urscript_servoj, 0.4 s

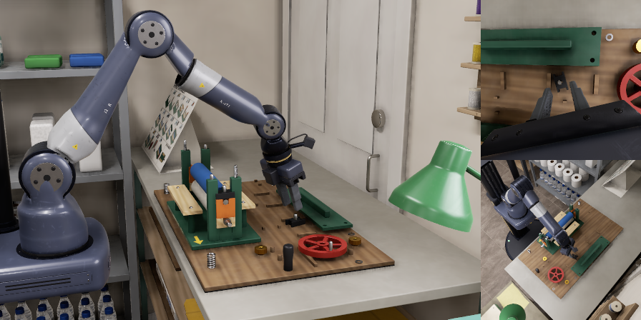R joints 2 44 79 10 40 -26, 625 5 953, 31 10 -95, 30 -95 0, 36. Torso joints 531. Base. Camera 111 -1284 1415, 28 93 -25, 96 -29 -1
servoj([0.0374, 0.7596, 1.3800, 0.1779, 0.6973, -0.4605])
rq_move(172)
set_torso([0.531])
set_base([0.000, 0.000, 0.0000])

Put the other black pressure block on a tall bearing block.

servoj([0.0347, 0.8093, 1.3939, 0.1913, 0.6347, -0.4759])
set_base([0.000, 0.000, 0.0001])
